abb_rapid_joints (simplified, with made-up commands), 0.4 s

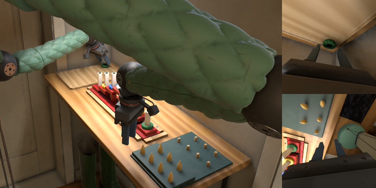R joints 45 65 -88 129 -130 73 -34, 453 -292 106, -1 0 -100, -97 -23 1, 35. L joints 27 2 7 68 5 -63 169, 968 326 39, 54 -2 -84, 4 100 0, 56. Torso joints 923. Base. Camera -169 -800 684, 71 53 -47, 62 -78 5
T_ROB_R: MoveAbsJ [44.9,65.4,-88.0,128.7,-130.3,72.6,-33.8], v10, fine, tool0;
T_ROB_R: g_MoveTo 35.3;
T_ROB_L: MoveAbsJ [27.4,2.2,7.3,68.0,4.9,-62.8,168.6], v10, fine, tool0;
T_ROB_L: g_MoveTo 56.1;
Set_torso [922.8];
Set_base [0.0,0.0,0.0];

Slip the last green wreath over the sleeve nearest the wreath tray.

T_ROB_R: MoveAbsJ [44.9,65.4,-88.0,128.6,-130.3,72.6,-33.7], v10, fine, tool0;
T_ROB_L: MoveAbsJ [27.7,-0.4,11.6,66.7,2.3,-61.5,165.2], v50, fine, tool0;
